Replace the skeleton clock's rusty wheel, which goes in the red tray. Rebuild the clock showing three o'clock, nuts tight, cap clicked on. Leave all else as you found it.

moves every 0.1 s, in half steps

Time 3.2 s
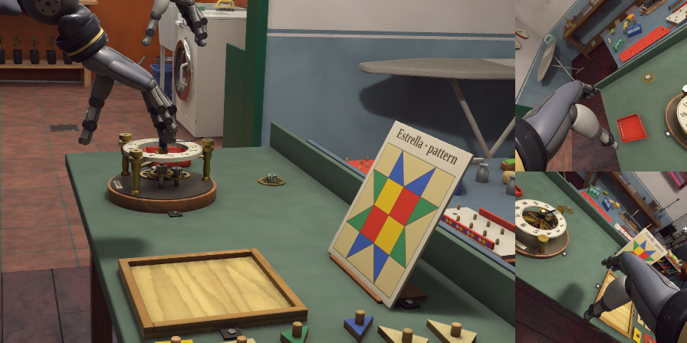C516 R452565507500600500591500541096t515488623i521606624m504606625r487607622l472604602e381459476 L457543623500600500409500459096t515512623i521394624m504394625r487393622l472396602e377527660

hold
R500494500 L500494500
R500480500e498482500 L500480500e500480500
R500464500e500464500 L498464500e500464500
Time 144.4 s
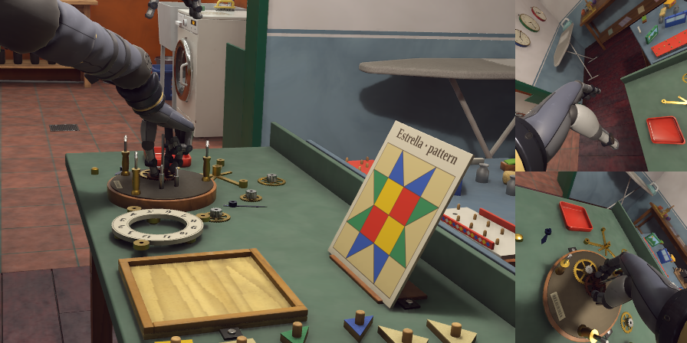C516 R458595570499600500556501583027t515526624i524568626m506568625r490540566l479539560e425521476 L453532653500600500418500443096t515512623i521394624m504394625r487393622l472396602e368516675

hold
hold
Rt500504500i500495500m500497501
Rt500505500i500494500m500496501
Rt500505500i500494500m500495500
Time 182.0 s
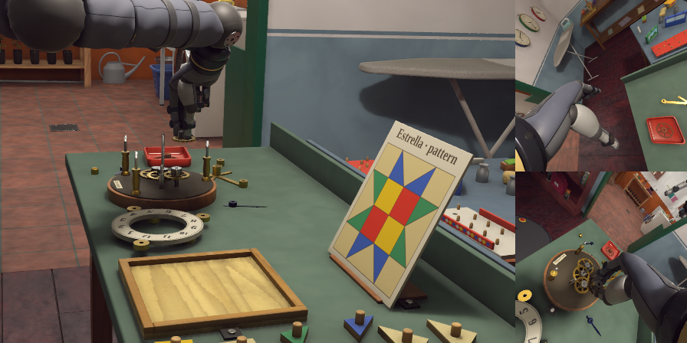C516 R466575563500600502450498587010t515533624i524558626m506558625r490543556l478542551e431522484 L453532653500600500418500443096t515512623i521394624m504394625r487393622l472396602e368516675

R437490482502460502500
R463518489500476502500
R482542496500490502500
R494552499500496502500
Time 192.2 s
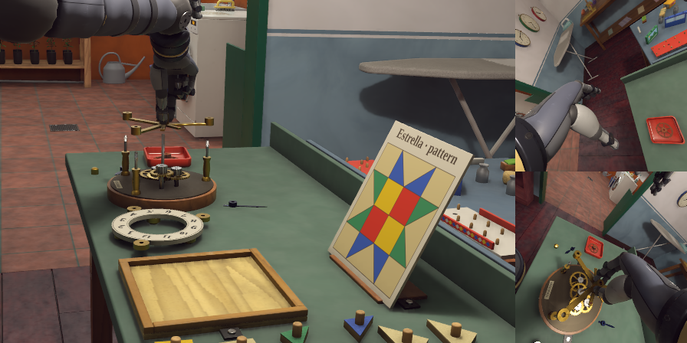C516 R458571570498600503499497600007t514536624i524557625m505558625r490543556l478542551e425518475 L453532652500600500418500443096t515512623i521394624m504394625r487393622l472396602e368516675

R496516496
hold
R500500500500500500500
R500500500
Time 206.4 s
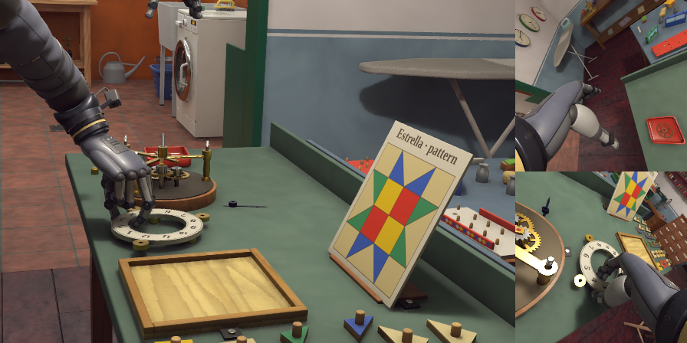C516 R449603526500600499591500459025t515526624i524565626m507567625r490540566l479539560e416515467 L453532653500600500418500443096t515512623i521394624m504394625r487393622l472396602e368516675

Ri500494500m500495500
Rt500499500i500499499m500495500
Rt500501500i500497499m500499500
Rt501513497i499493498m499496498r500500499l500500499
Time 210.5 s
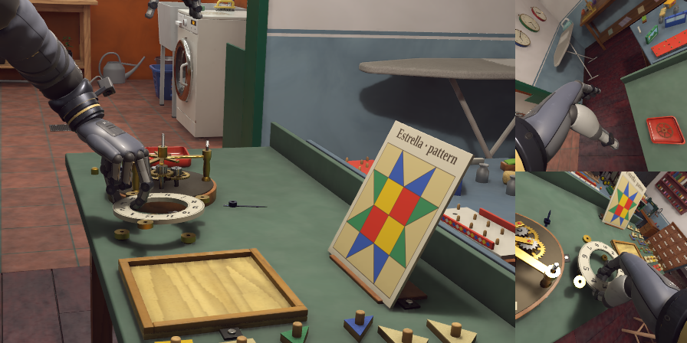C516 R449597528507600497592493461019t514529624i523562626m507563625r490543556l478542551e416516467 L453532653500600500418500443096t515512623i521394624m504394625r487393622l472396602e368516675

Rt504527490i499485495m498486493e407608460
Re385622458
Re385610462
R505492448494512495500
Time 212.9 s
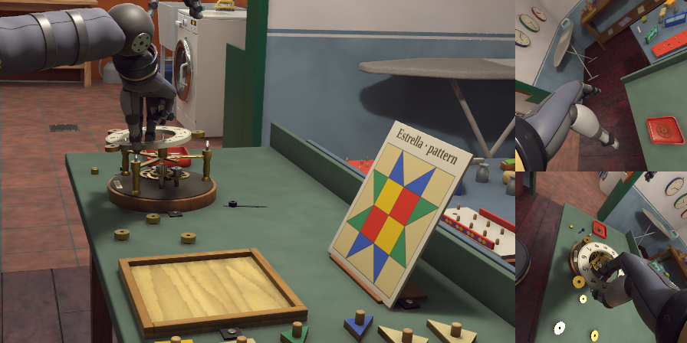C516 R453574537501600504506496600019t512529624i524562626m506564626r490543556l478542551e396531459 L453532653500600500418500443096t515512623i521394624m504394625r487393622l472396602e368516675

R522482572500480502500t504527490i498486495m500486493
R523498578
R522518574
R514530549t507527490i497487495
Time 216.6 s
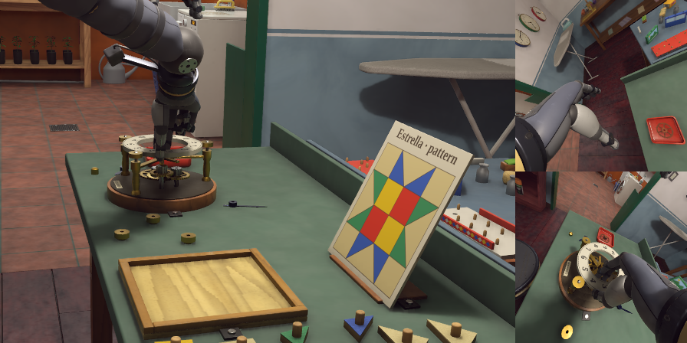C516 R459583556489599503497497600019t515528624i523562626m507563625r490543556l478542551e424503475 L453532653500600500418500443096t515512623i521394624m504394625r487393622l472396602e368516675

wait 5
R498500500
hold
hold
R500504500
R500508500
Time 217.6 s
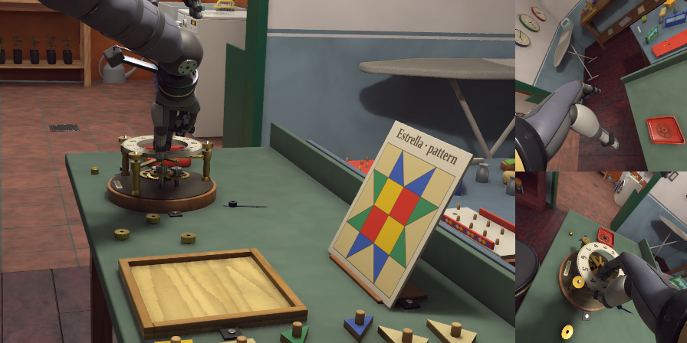C516 R459584556489599503497497600019t515528624i523562626m507563625r490543556l478542551e424503475 L453532653500600500418500443096t515512623i521394624m504394625r487393622l472396602e368516675

R498510500
R498510500e505494507
R500506500
hold
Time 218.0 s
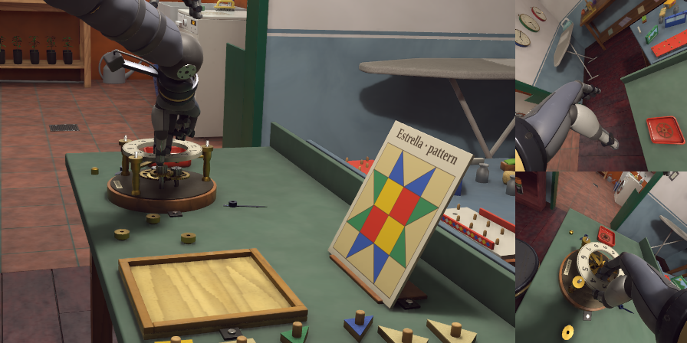C516 R459586556489599503497497600019t515528624i523562626m507563625r490543556l478542551e425502476 L453532653500600500418500443096t515512623i521394624m504394625r487393622l472396602e368516675

R498502500
hold
Rt503521493i499488496m499491496
Rt501507498i500496499m499497499
R500504500t500499500i500501500m500501500
Rt500498500i499502500m500502500
R498500500t500497500i499503500m501503500
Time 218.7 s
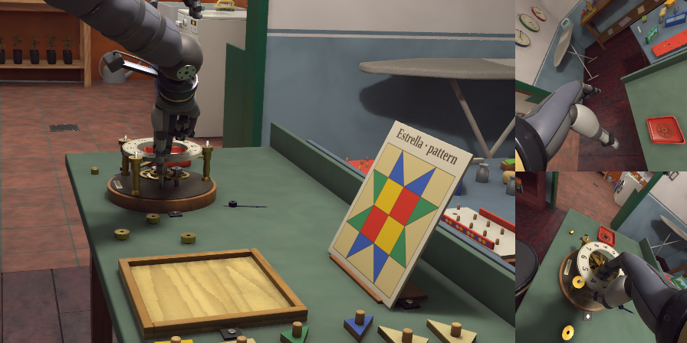C516 R459586556489599503497497600023t515526624i524564626m507564625r490543556l478542551e425502476 L453532653500600500418500443096t515512623i521394624m504394625r487393622l472396602e368516675

R500488500t500496500i499504500m500504500
R500472500t500492500i500510499m500508500r500498504l500498504
R498452500t500495500i501508499r500499503l500499503
R498440500t500498500r500498507l501498506
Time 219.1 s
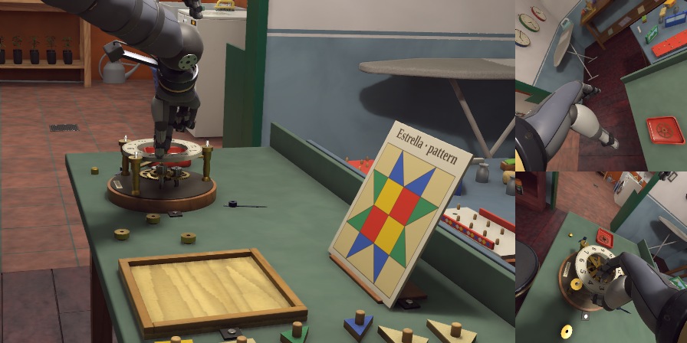C516 R459580556489599503497496600037t515520624i523572625m507572625r490542559l478540553e423503474 L453532653500600500418500443096t515512623i521394624m504394625r487393622l472396602e368516675

R500448500m499502500r500499504l501500503
R500466500r500500504l500500503
R500482500r500500502l500500502
Rr500500502
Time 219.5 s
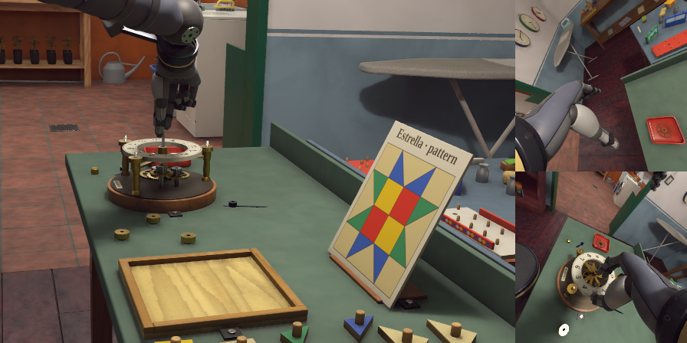C516 R459572556489599503497496600038t515520624i524574625m506573625r490541563l478540557e421503471 L453532653500600500418500443096t515512623i521394624m504394625r487393622l472396602e368516675

Rr500500502
Rr500500502l501500501
Rr500499501
Rr500499501
Rl500499501
R500500498
R503500494498498498500
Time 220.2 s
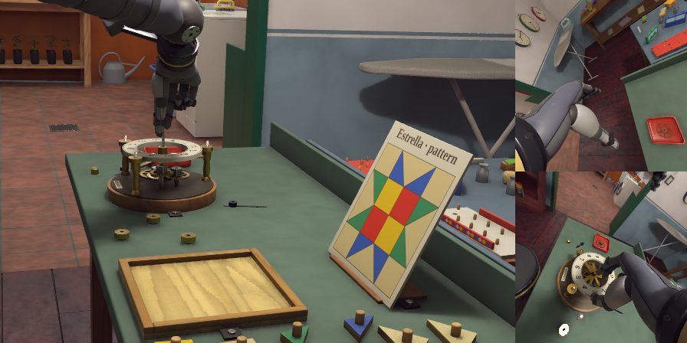C516 R459572556489599503497497600038t515520624i524574625m506573625r490540566l479539560e421504471 L453532653500600500418500443096t515512623i521394624m504394625r487393622l472396602e368516675

R503500492e500490502
R503498492498498498500e500486502
R503496490496498496500e498490500
R503498488496498496500e496492498
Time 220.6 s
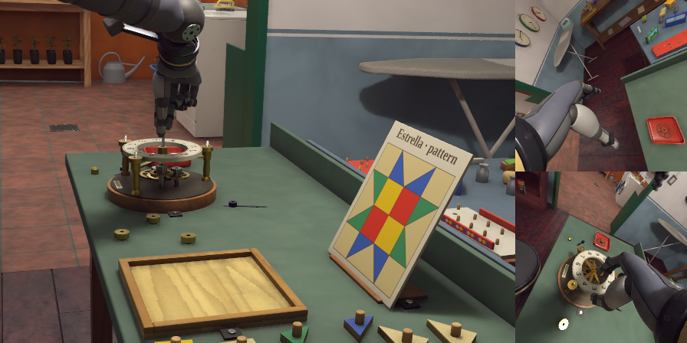C516 R460572554491600501495499600038t515520624i524574625m506573625r490540566l479539560e420502471 L453532653500600500418500443096t515512623i521394624m504394625r487393622l472396602e368516675

R503498486496498496500e496494498
R506498482494498495500e496492498
R506498480494496495500e496484500
R506498478494496495500e494486497
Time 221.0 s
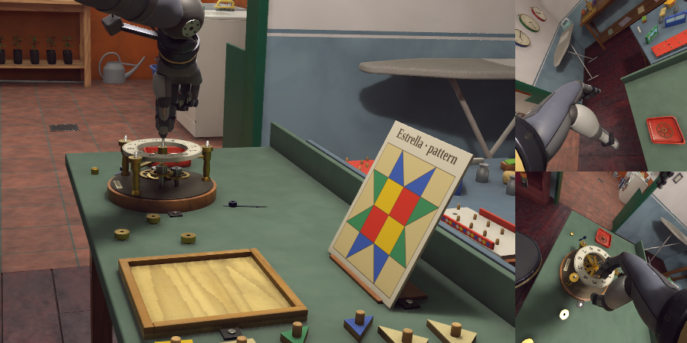C516 R461571550494600498493502600038t515520624i524574625m506573625r490540566l479539560e419499471 L453532653500600500418500443096t515512623i521394624m504394625r487393622l472396602e368516675

R506496474494498495500e490486495
R504496472494498495500e489486493
R505496468493498493500
R505498466493500493500
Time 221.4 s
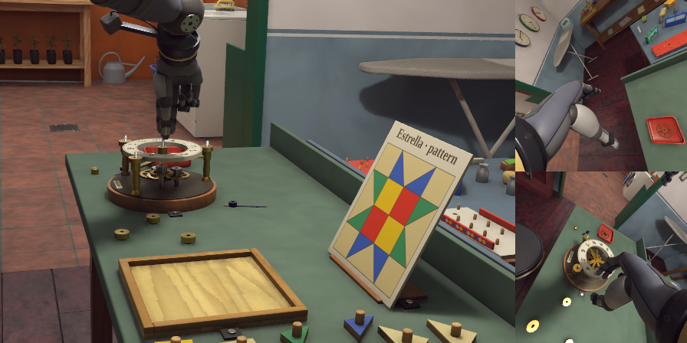C516 R462571544499600493492507599038t515520624i524574625m506573625r490540566l479539560e417497469 L453532653500600500418500443096t515512623i521394624m504394625r487393622l472396602e368516675

R505498464494500495500e485490491
R505496462494500495500e481496486
R506496460494500495500e479492486
R502498458494500495500e481492488
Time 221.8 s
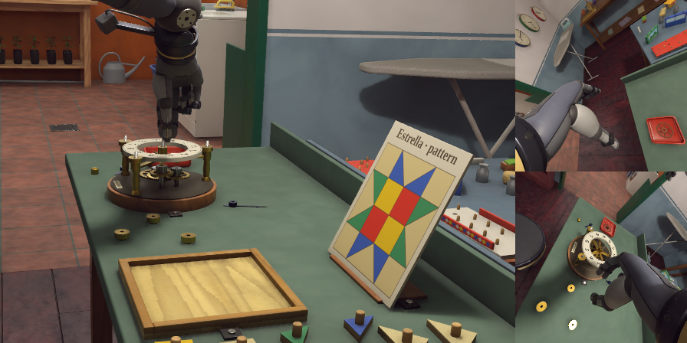C516 R464570535502599489492511599038t515520624i524574625m506573625r490540566l479539560e413494467 L453532653500600500418500443096t515512623i521394624m504394625r487393622l472396602e368516675

R500500458494502495500e475496484
R500502458494502495500e475500484
R498504458496502498500e475502484
R496504457496502498500e475504484
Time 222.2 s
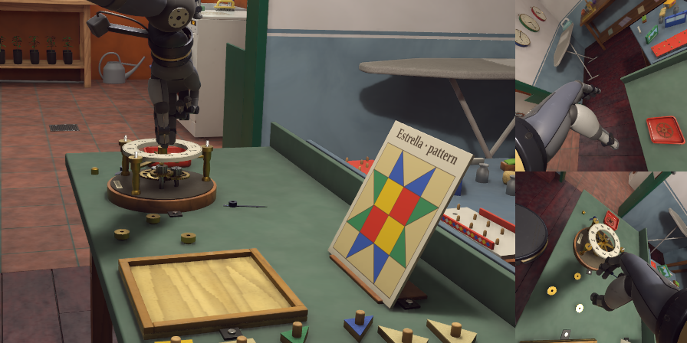C516 R464571526505599486494514599038t515520624i524574625m506573625r490540566l479539560e407494463 L453532653500600500418500443096t515512623i521394624m504394625r487393622l472396602e368516675

R494506459498502498500e473506484
R489508461500502500500e473510484
R489512465500502500500e473512484
R489514467500504500500e473516484
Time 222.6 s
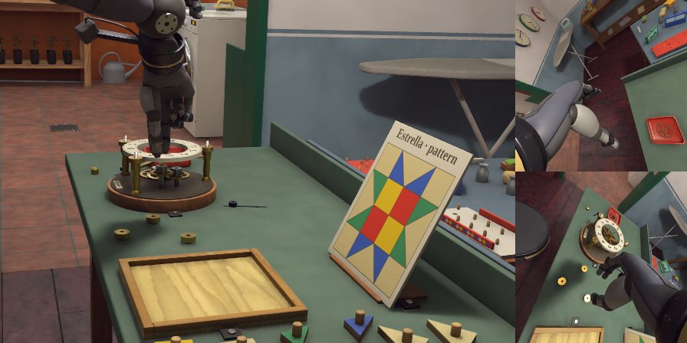C516 R462572517506599485496515599038t515520624i524574625m506573625r490540566l479539560e402496460 L453532653500600500418500443096t515512623i521394624m504394625r487393622l472396602e368516675

R487516471e473520484
R484516477502502502500e477522486
R484520480504500502500e479520488
R483522484506500503500e483522490
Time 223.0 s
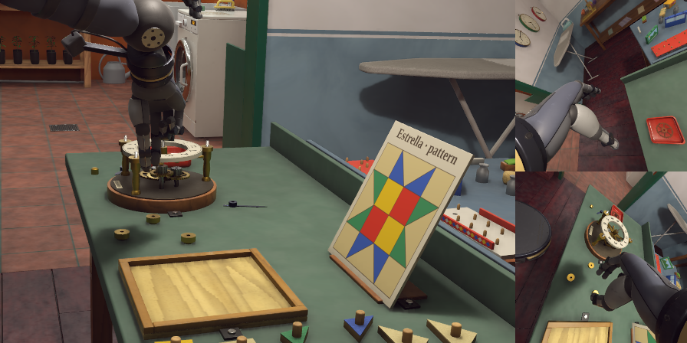C516 R459576512505599487497513599038t515520624i524574625m506573625r490540566l479539560e397500457 L453532653500600500418500443096t515512623i521394624m504394625r487393622l472396602e368516675

R483522488506500503500e483526490
R485520493506500503500e483528490
R484522497504500502500e487530493
R484522499504498502500e490524495
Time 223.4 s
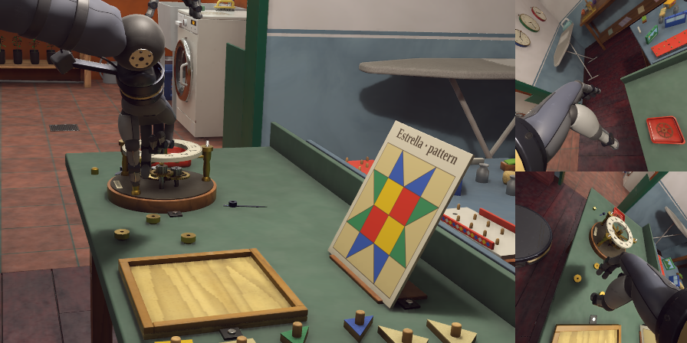C516 R455581510503600491497509600038t515520624i524574625m506573625r490540566l479539560e393506455 L453532653500600500418500443096t515512623i521394624m504394625r487393622l472396602e368516675

R486520503506498503500e490524495
R488520505506498501500e490526497 Le500500500
R485518507506498503500e490524497 Le500498500
R487516507506498503500e494522499
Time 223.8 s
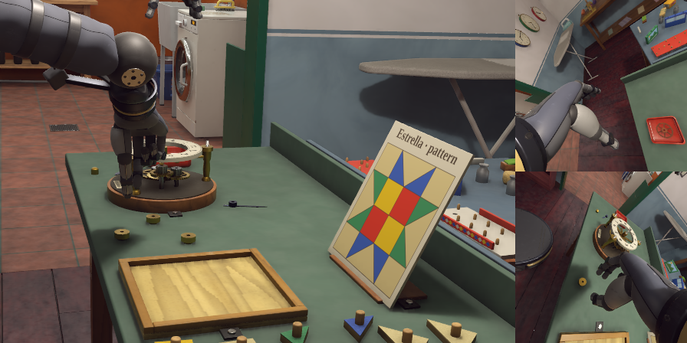C516 R452586511501600495495505600038t515520624i524574625m506573625r490540566l479539560e391512454 L453532653500600500418500443096t515512623i521394624m504394625r487393622l472396602e368516675

R489514507506498501500e496516500
R491514507504498500500e496514500
R491510507502498502500e496516500
R493508507502498502500e498512500
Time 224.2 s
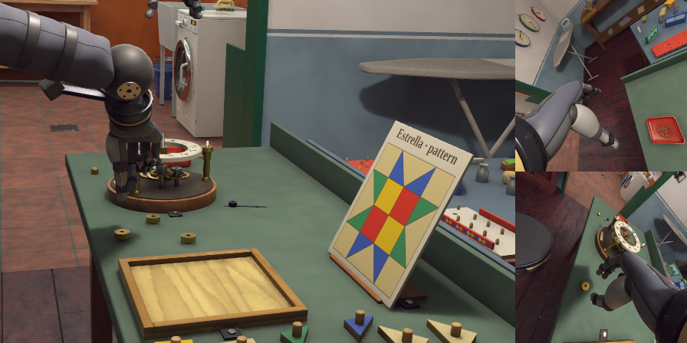C516 R450589513500600499493502600038t515520624i524574625m506573625r490540566l479539560e390515454 L453532653500600500418500443096t515512623i521394624m504394625r487393622l472396602e368516675

R495506506e498510500
R498504504502500500500
hold
hold
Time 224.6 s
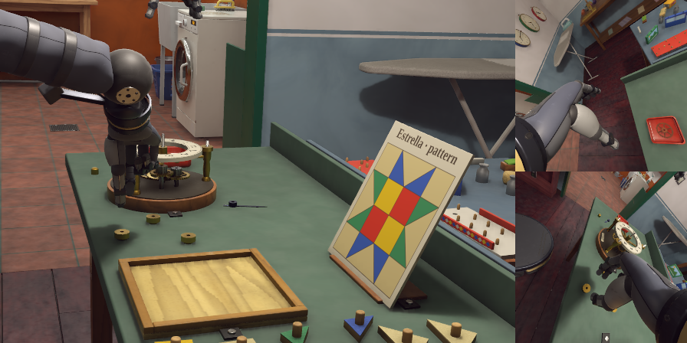C516 R449590514500600500493500600038t515520624i524574625m506573625r490540566l479539560e390517454 L453532653500600500418500443096t515512623i521394624m504394625r487393622l472396602e368516675

R500508500t500502500i500498500m500498500
R500518500t501503500i500499500m500499500
R500530500500498500500t501512498i499495499m500495499r500500498l500501498
R500540500t500502500i500499500m500499500r500501500l501500500
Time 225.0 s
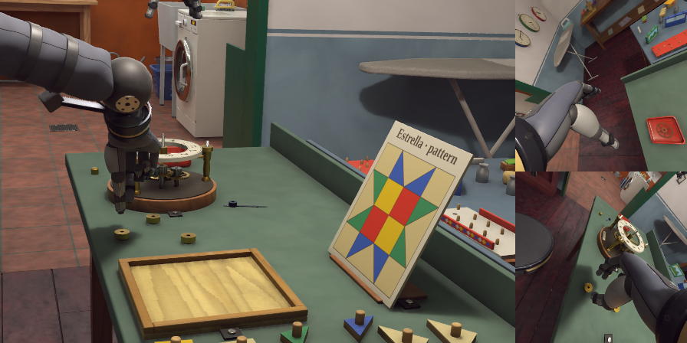C516 R450594514500600500493500600033t515524624i524572625m506572625r490540566l478539559e391517454 L453532653500600500418500443096t515512623i521394624m504394625r487393622l472396602e368516675

R500534500t501511498i499495499m500495499r500500498l501500499
R500522498t500496501i500500501m500500501r500500501l500500501
R498510500t500503500i500499500m500498500
Rt499493501i501501501m500502501l500500501
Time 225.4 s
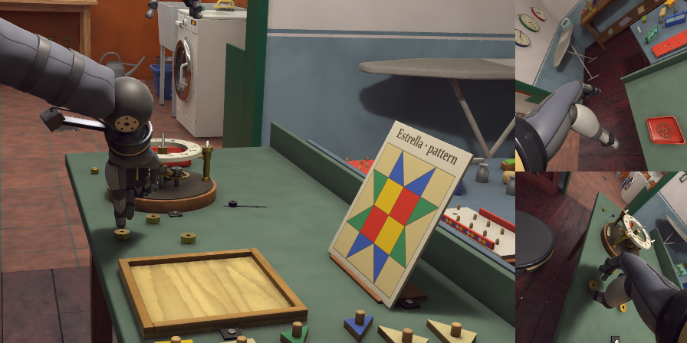C516 R450599514500600500492500600026t515528624i523569625m506569625r490540566l479539559e394516455 L453532653500600500418500443096t515512623i521394624m504394625r487393622l472396602e368516675

hold
R500500500
hold
hold
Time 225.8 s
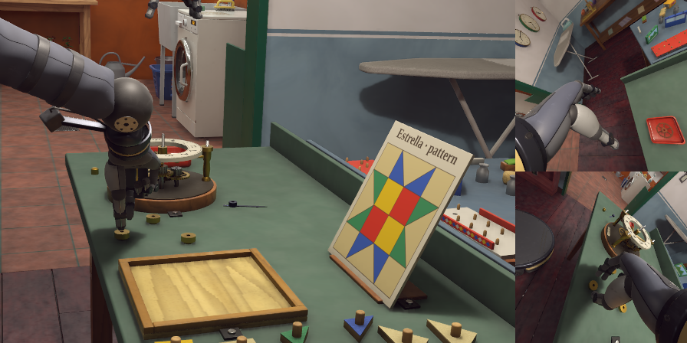C516 R449599514500600500492500600032t515524624i524570625m506570625r490540566l479539560e394516455 L453532653500600500418500443096t515512623i521394624m504394625r487393622l472396602e368516675

hold
R500514502502500500500
R498526502
R500528500
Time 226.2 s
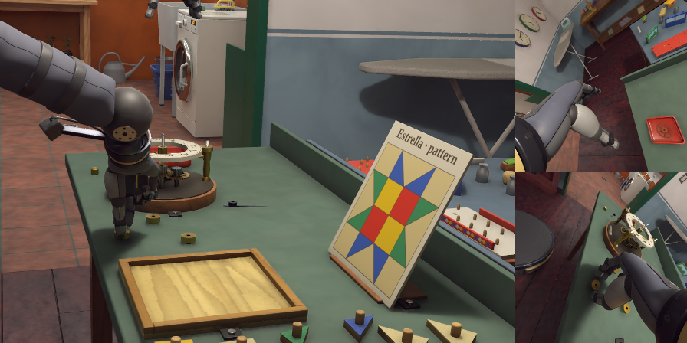C516 R449603514500600501492499600032t515523624i524570625m506570625r490540566l479539560e395517456 L453532653500600500418500443096t515512623i521394624m504394625r487393622l472396602e368516675

R500524500e516492505
R500514500e514490505
hold
hold
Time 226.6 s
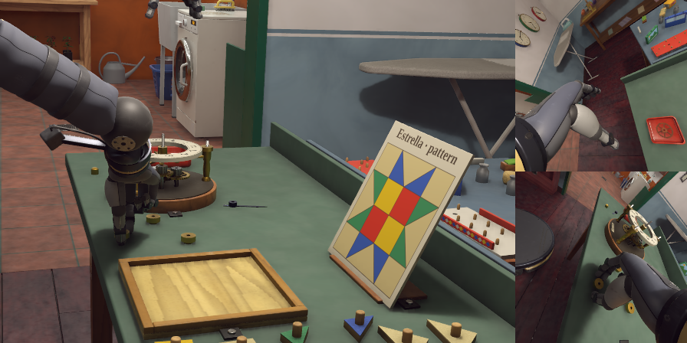C516 R449605514500600501492499600032t515523624i524570625m506570625r490540566l479539560e398515457 L453532653500600500418500443096t515512623i521394624m504394625r487393622l472396602e368516675

hold
Rt500508500i500495500m500492500
Rt500510500m500490500
Rt500504500i500494500m500495500
Rt500504500i500494500m500496500
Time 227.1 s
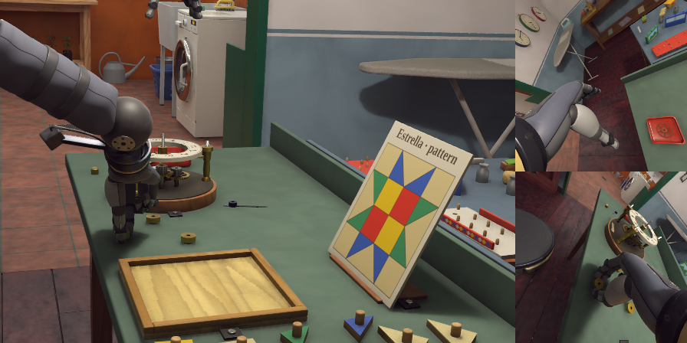C516 R449605514500600501492499600019t515530624i524565626m506563626r490540566l479539560e397515456 L453532653500600500418500443096t515512623i521394624m504394625r487393622l472396602e368516675

Ri499498499m500498499
Rt501509498i499497499m500495498r500500498l500500498
Rt501512496i499496498m500495497r500500497l501500497
Rm500495498
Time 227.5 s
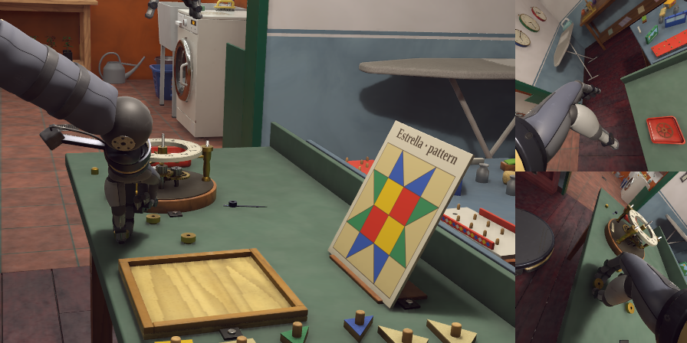C516 R449605514500600501492499600016t515531624i524563625m506562625r490540564l479539558e397515456 L453532653500600500418500443096t515512623i521394624m504394625r487393622l472396602e368516675

R500494500t501511497i499493498m500494498r500500497l501501497
R500484500r500500497
R498474502m500493498l500500498
R500470502t501512497r500500497l500500498
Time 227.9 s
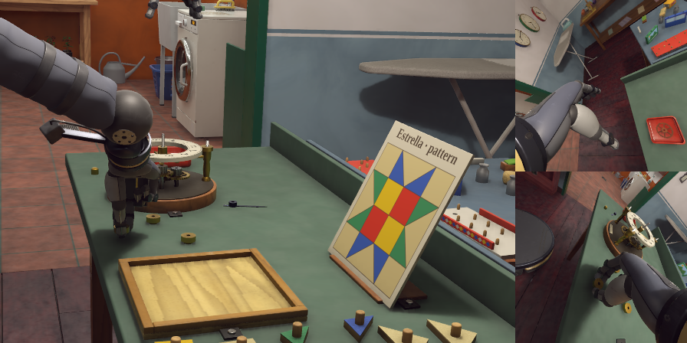C516 R449602514500600501492499600016t515531624i524562625m506561625r490540561l479540555e396515456 L453532653500600500418500443096t515512623i521394624m504394625r487393622l472396602e368516675

R500474500t501513496l500500498
Rr500501497l500501498
Rt501514496l500501498
Rr500501498
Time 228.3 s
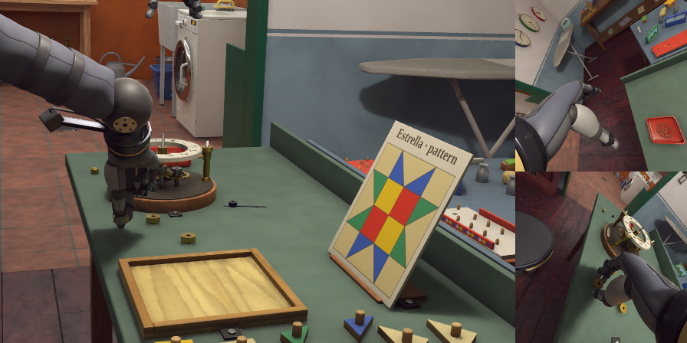C516 R449599514500600501492499600015t515532624i524563625m507561625r490541558l479541552e394515455 L453532653500600500418500443096t515512623i521394624m504394625r487393622l472396602e368516675

Ri499493498
Rm499493497r499501499l500501499
Rt501514495
hold
Rt501515495r500501499
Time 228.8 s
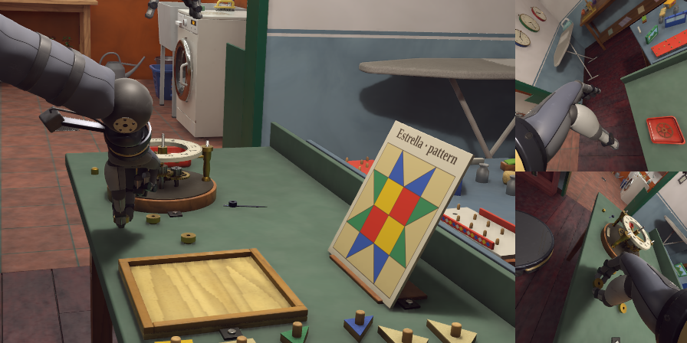C516 R449599514500600501492499600015t515532624i524563625m506561625r490542557l478542551e394515455 L453532653500600500418500443096t515512623i521394624m504394625r487393622l472396602e368516675

Ri499492498
Rm500492497r500501499
R500494504500494500500
R499484508500486500500
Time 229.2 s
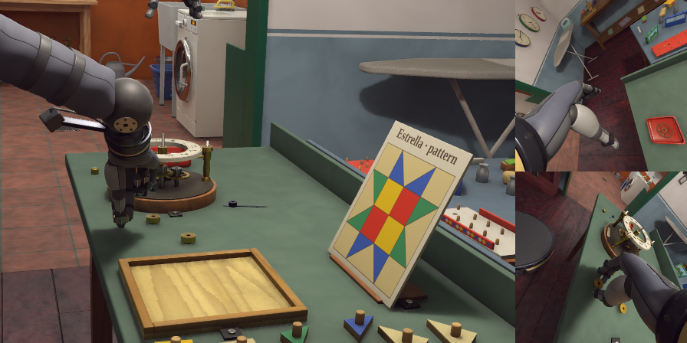C516 R449599514500600501491499600015t515532624i524563625m506561625r490543556l478542551e395515455 L453532653500600500418500443096t515512623i521394624m504394625r487393622l472396602e368516675

R498472520500466500500
R499464534500440500500
R500462544500420500500
R500462548498410502500
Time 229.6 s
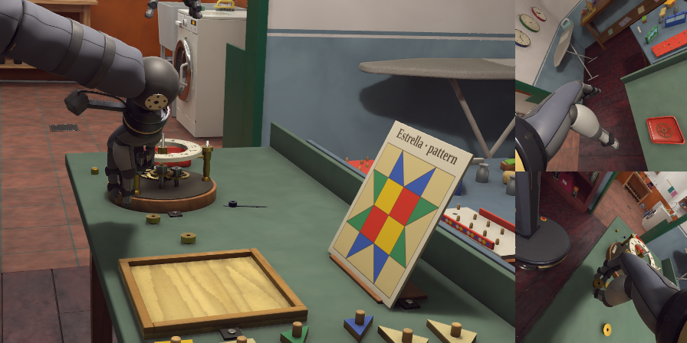C516 R449592520500600501452499587015t515532624i524563625m506561625r490543556l478542551e405513460 L453532652500600500418500443096t515512623i521394624m504394625r487393622l472396602e368516675

R500464550498406502500
R498466550500406502500
R498468550500408502500
R498470550500408502500e574480575 Le500502500
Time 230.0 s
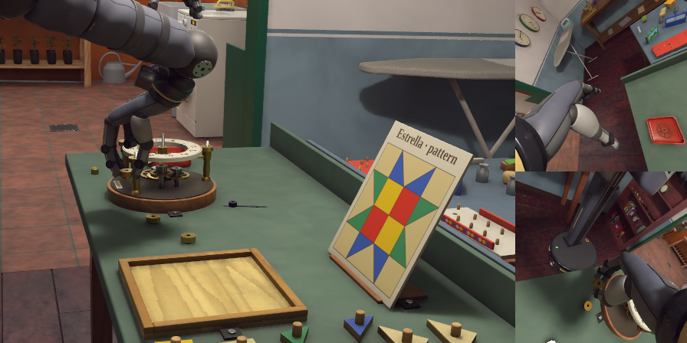C516 R449584531499600500406499535015t515532624i524563625m506561625r490543556l478542551e424510474 L453532653500600500418500443096t515512623i521394624m504394625r487393622l472396602e368516675

R500472550500406500500e567478578
R499472552502406500500t500515495e559478580
R497476552502408502500e551480579
R498478550500408502500e545482580
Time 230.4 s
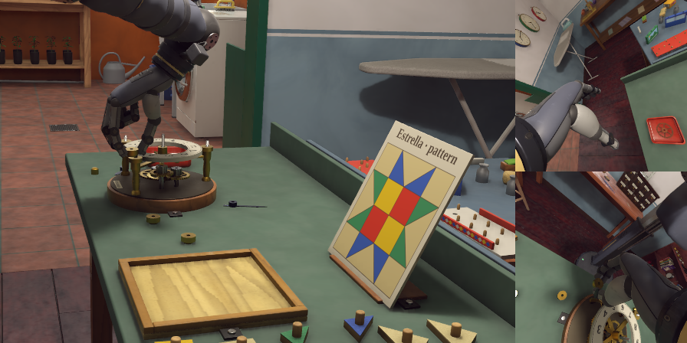C516 R449578542498600500406498465015t515532624i524563625m506561625r490543556l478542551e437506491 L453532653500600500418500443096t515512623i521394624m504394625r487393622l472396602e368516675

R498484546500412500500e536484573
R498490542502420500500
R499500532500440502500
R499514516500468500500
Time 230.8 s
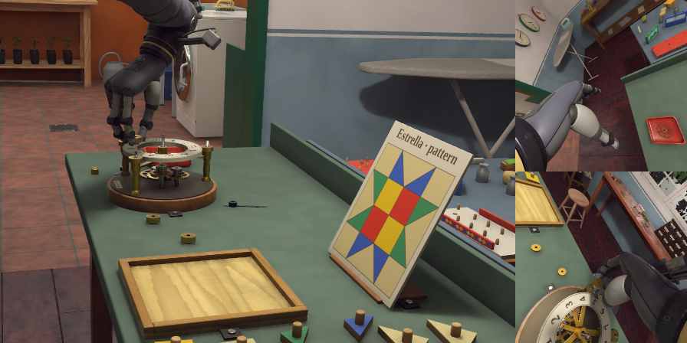C516 R449576551498600499442498419015t515532624i524563625m506561625r490543556l478542551e443503504 L453532653500600500418500443096t515512623i521394624m504394625r487393622l472396602e368516675

R500518504500490500500
R500508500500498500500
hold
hold
